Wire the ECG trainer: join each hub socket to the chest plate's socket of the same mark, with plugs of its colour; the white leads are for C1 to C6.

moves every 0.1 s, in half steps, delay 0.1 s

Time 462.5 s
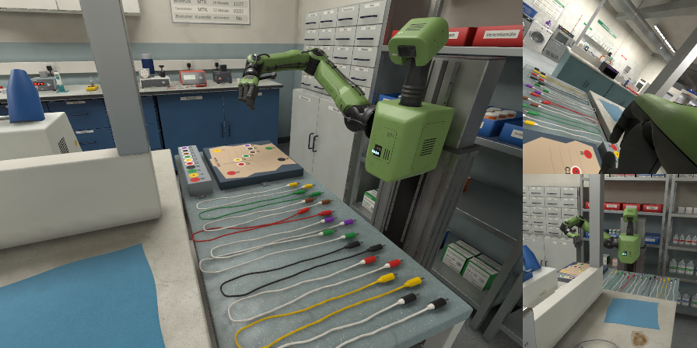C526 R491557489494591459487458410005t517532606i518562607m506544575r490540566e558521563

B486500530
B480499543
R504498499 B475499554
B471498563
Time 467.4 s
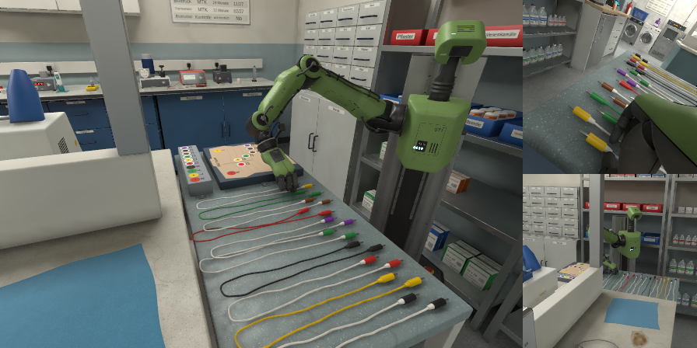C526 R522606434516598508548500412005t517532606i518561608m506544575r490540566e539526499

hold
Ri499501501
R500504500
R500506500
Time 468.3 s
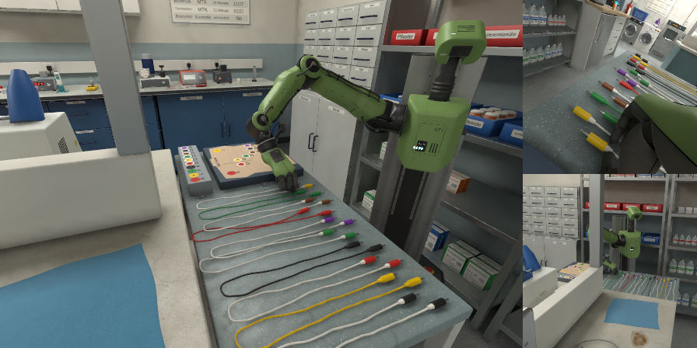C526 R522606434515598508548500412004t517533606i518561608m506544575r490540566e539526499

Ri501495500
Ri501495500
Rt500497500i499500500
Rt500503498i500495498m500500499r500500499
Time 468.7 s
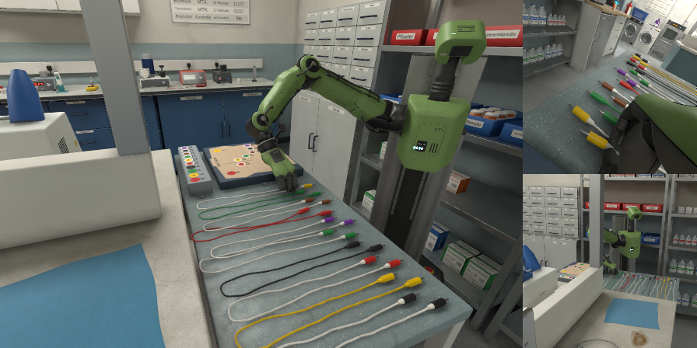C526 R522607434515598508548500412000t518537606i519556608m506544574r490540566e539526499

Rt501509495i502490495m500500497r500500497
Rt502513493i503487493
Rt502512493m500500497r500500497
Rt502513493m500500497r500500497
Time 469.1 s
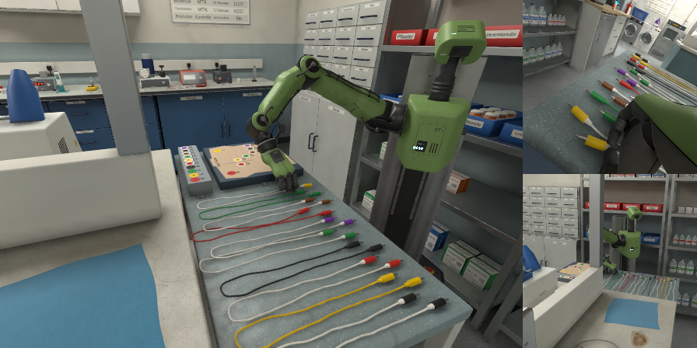C526 R522607434515598508548500412000t517538605i520553606m506544572r490540564e539526499

Ri502489494m500500497
R497492499m500500497r500500497
R493474498m500500497
R482454497496500501500t502512494i502490494m500500497r500501497
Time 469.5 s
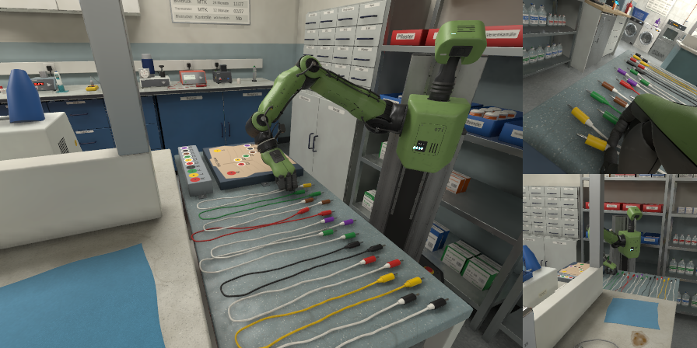C526 R521606434516598508548500412000t517538605i520552607m506544568r490540560e539526499

R468438498489500506500t501508497i501493497m500500497r500501497
R448428496483504512500t501506498i501495498m500500497
R431428495479506519500t501506497i501494497m500501498r500501499
R420432494478508524500m500501498
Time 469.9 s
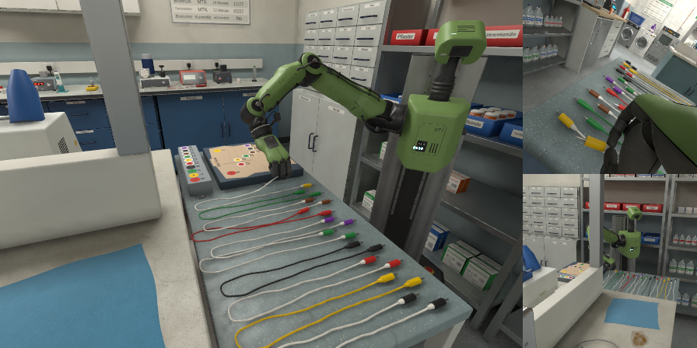C526 R514594433511599501547496412000t517538606i520553608m506544564r490541557e540524502

R415440496478510528500t501507496r500502499
R411446498480512530500
R410454500483514531500
R412462501485516532500
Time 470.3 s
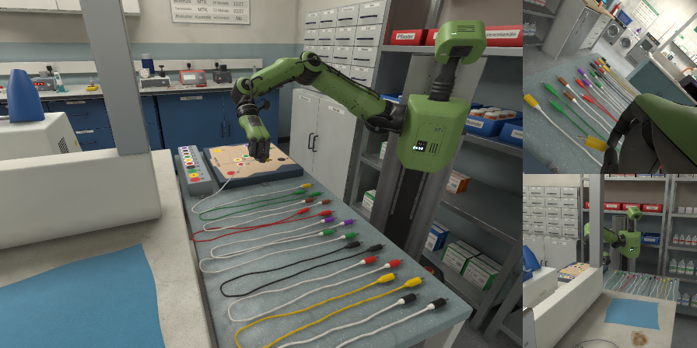C526 R496581432491599486542491410000t517538606i519553608m506545562r490543556e541523505

R411470506485516532500
R410478515485516532500i501493496
R407486524485516532500
R406488535486516534500
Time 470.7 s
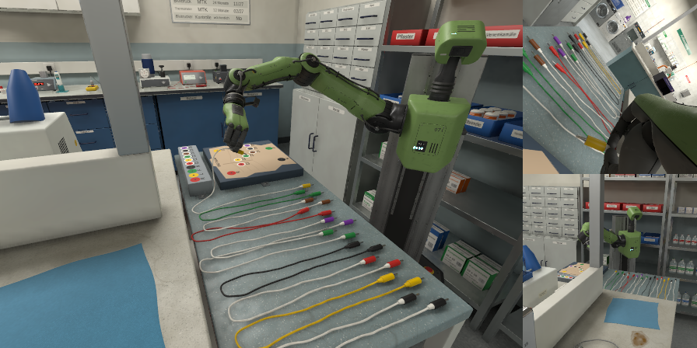C526 R477574433468592478534489406000t517538606i519553608m506545562r490543556e540525506

R407484545488516533500
R410482553489518531500
R413480556492520532500
R417482556493520532500
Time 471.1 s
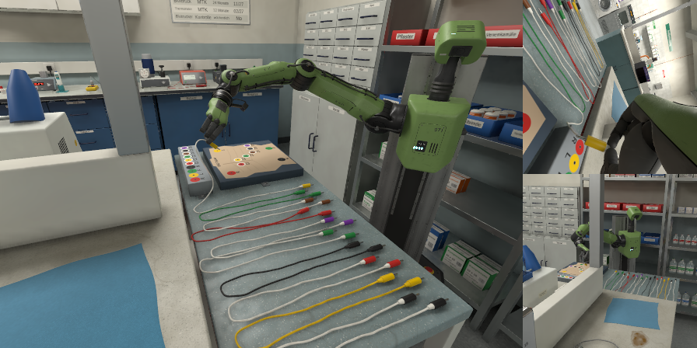C526 R456571443444579475525487404000t517538606i519553608m506545562r490543556e538530511

R421486555496522533500
R425496554498524532500t502508496
R430508550502526531500t501507497
R446526541504524524500t502508496
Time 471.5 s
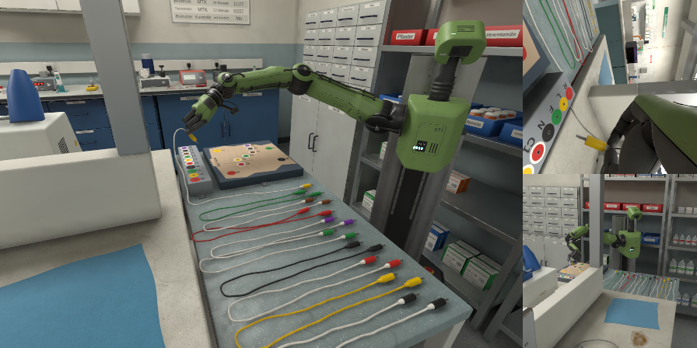C526 R439567455424563483512488401000t517538606i519553608m506545562r490543556e536534515

R468544523504518518500
R485542511504512511500t501507497
R495522504
hold
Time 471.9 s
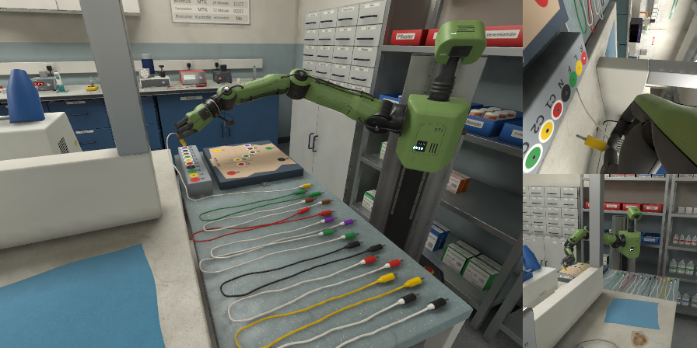C526 R431574462415553495500492400000t517538606i519553608m506545562r490543556e535539518

hold
hold
hold
R501516502489510499500
R501530504483520499500
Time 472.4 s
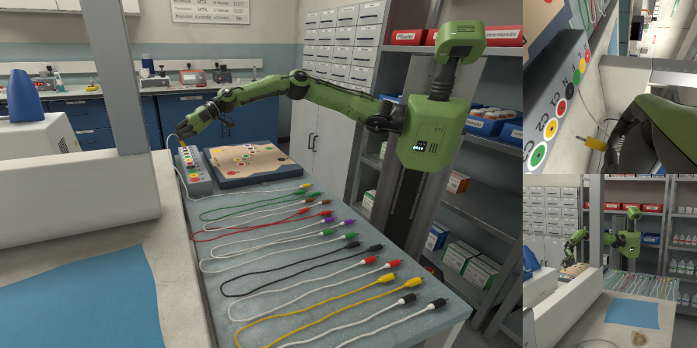C526 R430575462415552496500492400000t516538607i519553608m506545562r490543556e535539518

R501532504487518500500
R501524502496510499500
R502516499500506500500
R502514499500504500500
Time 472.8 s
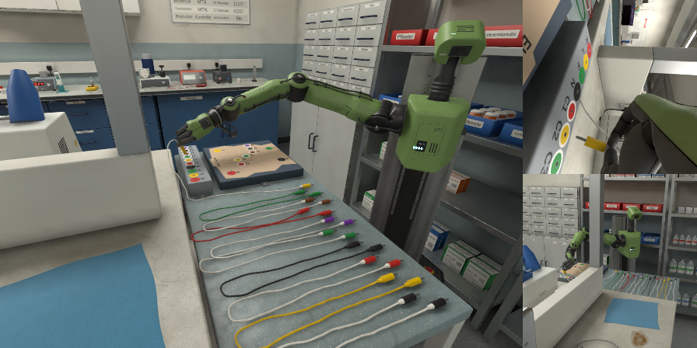C526 R430581463415552501489484402000t516538607i519553608m506545562r490543556e535542521

hold
R500504500500502500500
R500506500500502500500
R500508500500504500500
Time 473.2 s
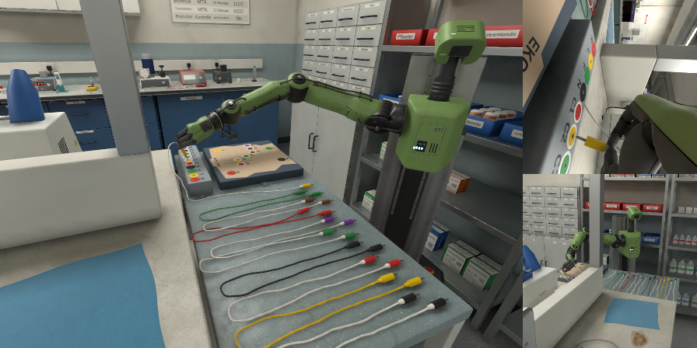C526 R430583463415552503487484402000t516538607i519553608m506545562r490543556e535542521

R500508500
R500506500500502500500
R502504499
hold
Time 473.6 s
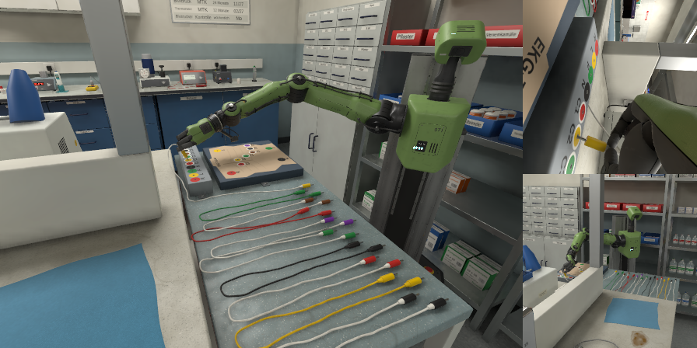C526 R430584463415552505484484403000t516538606i519553608m506545562r490543556e534542520

R502502499499498498500t502508496
R504502499499494498500t503509495i502492495
R508500499499492498500t503510494i502490494
R511500501500490500500t503512493i501489493
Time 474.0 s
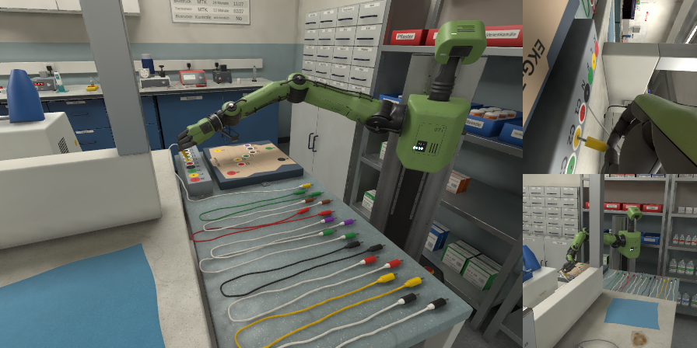C526 R431584463415553503486483402000t516538606i520553608m506545562r490543556e535543521

R515502499500486500500t503513493i500488492
R516504499501482502500t503514492i502487491
R516506499501482502500
R516506499500482500500
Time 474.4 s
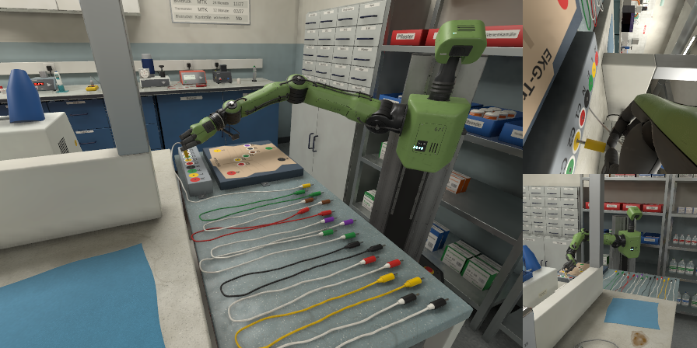C526 R433584462415553497493483402000t516538606i520553608m506545562r490543556e535544525

R512504498
hold
R502500499
hold
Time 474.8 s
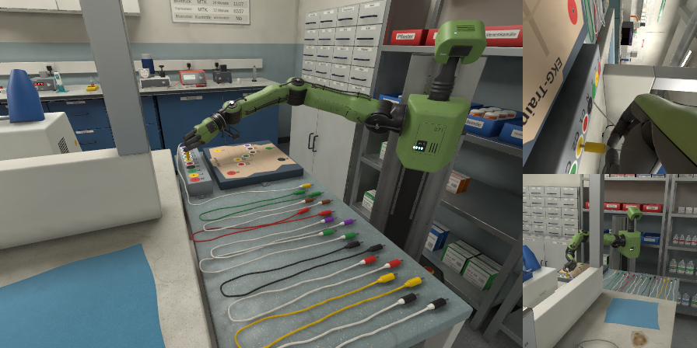C526 R435585462415552489503484401000t515538607i519553608m506545562r490543556e535547527

hold
R500506500
R502512499500502500500
R500516500500506500500
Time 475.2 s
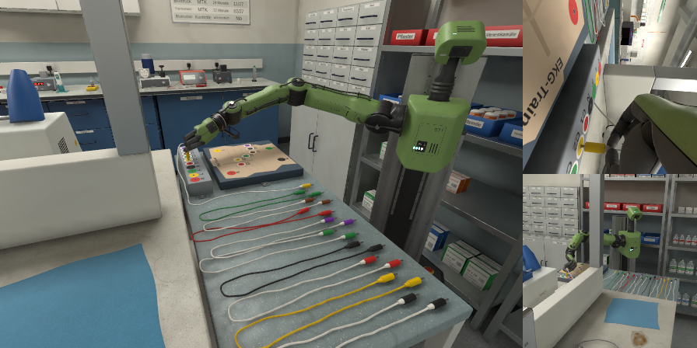C526 R435585462415552489503483401000t515538606i519553608m506545562r490543556e535547527

R501520502500508500500
R501524502502508499500
R501524502502508499500
R500520500
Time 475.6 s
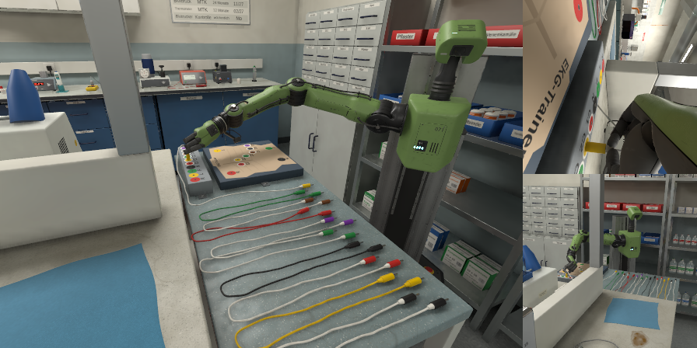C526 R436587462414551494497484401000t514538606i519553608m506545562r490543556e535547527

hold
hold
R500510500499494498500
R500500500499488498500t505510494i502491494m500500502r500499502
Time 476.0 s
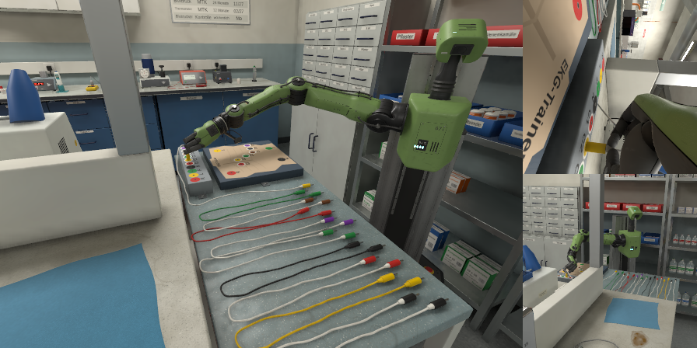C526 R436587462414551495496484401000t514538606i519553608m506545562r490543556e535546527

R500498500t504501498i500501498m500499507r500497506
R502498499500494500500t503494501i499508500m500499510r500498506
R513494500495486497500t503494501i499509500r500498507
R521486500491476492500t502494501i499508501m500500505r500499505
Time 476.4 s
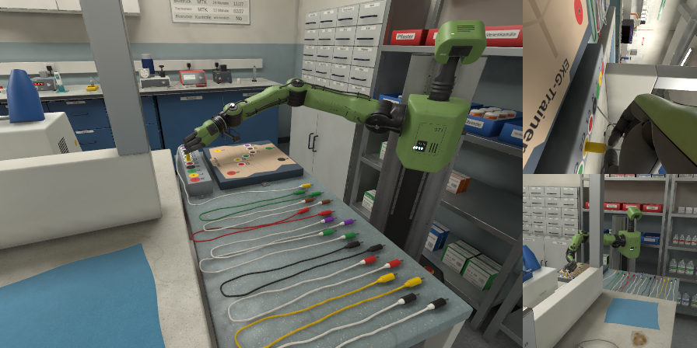C526 R436586462415552489503483402001t517535606i518558607m506543571r490541561e535548528

R527478500492470488500t501498500i500503501
R533474498494470483500
R541470491496472480500i500499500
R548470486497472478500
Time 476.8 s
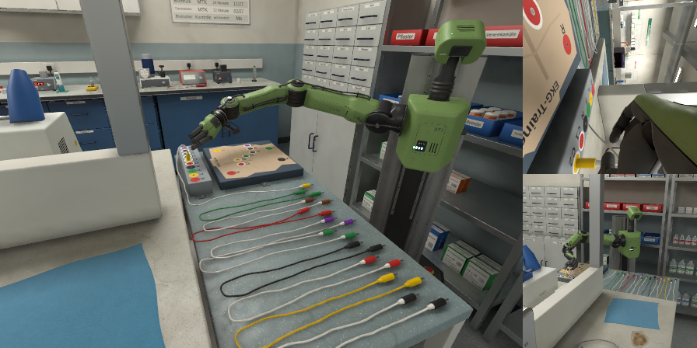C526 R442582461425559469521476405006t518532607i518563608m506543574r490540566e536549530

R555472482499472477500
R562472478500472475500
R568474471502472474500t499500500
R574478468505474475500
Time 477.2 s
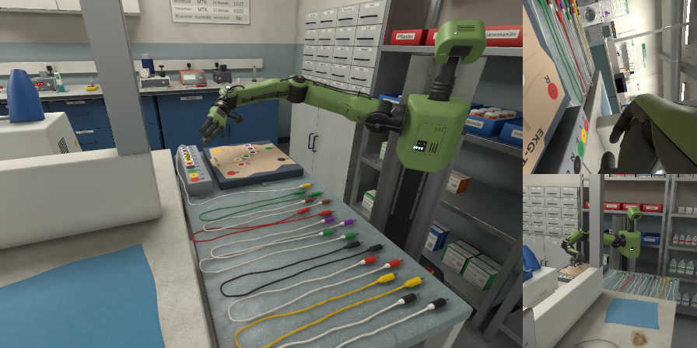C526 R455577456444570455535471411006t518532607i518562608m506543574r490540566e536544528

R579482464506474475500
R582484463506476475500
R586486461510478474500
R590486460512478473500
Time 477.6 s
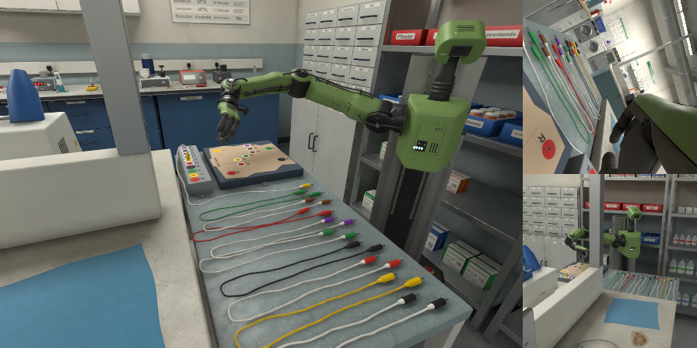C526 R472573448467580451545467417006t517532607i518562608m506543574r490540566e537539526

R593490457515480474500
R593492455518484477500
R593494455520486479500
R596494454524490482500
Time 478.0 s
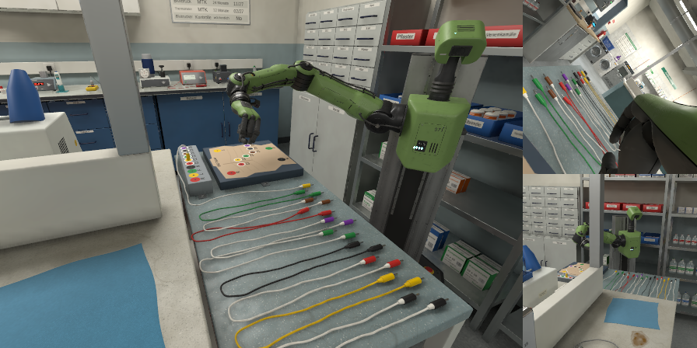C526 R492572439488590458550469419006t517532607i518562608m506543574r490540566e539531522

R596496454526492483500
R595498454527496487500
R587500457529500491500
R577500464526500496500
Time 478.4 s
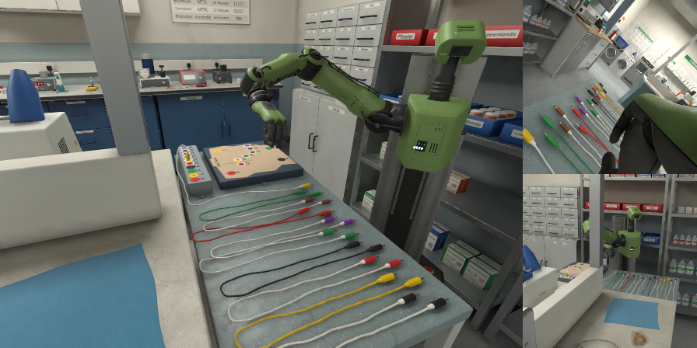C526 R512571430499597476550480416006t517532607i518562608m506543574r490540566e543520515

R548500478516500499500
R517500494
hold
R499500503497500499500
